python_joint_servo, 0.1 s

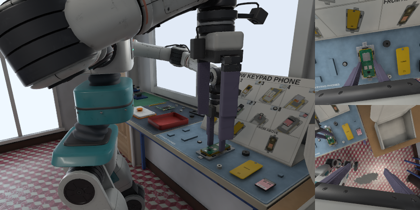R joints 118 89 -95 123 -77 109 -144, 312 -400 1033, 0 0 -100, 0 -100 0, 128. L joints 79 -5 -98 71 -98 80 -75, 437 -88 811, 0 0 -100, 47 -88 0, 45. Torso joints 357. Base. Camera 171 -805 1187, 7 96 -28, 100 -8 -3
right.servo_j([2.060, 1.557, -1.661, 2.148, -1.340, 1.898, -2.513])
right.gripper.move(0.128)
left.servo_j([1.386, -0.084, -1.703, 1.237, -1.708, 1.400, -1.303])
left.gripper.move(0.045)
torso.move(0.357)
base.move(0.000, 0.000, 0.000)

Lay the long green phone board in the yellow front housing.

left.servo_j([1.387, -0.084, -1.703, 1.238, -1.708, 1.401, -1.303])
left.gripper.move(0.060)
